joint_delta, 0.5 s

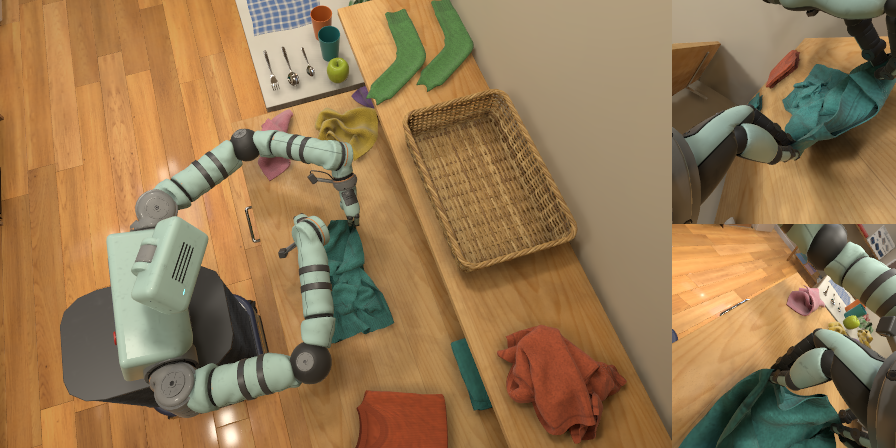R joints 118 37 -73 91 128 -76 10, 502 91 892, 0 -12 -99, -1 99 -12, 0, tips 13 32 105, 18 41 105, 6 39 106. L joints 93 53 -46 77 135 -87 -17, 639 96 891, 2 -16 -99, -12 98 -16, 0, tips 13 -31 106, 19 -42 105, 6 -41 106. Torso joints 88. Base. Camera 498 -398 2130, 7 37 -93, 96 -28 -4

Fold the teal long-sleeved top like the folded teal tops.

R513422455441476511507500t502524490i498484492m499491495 L425533527515524533417500t503472488i497517492m498509495 B500500500
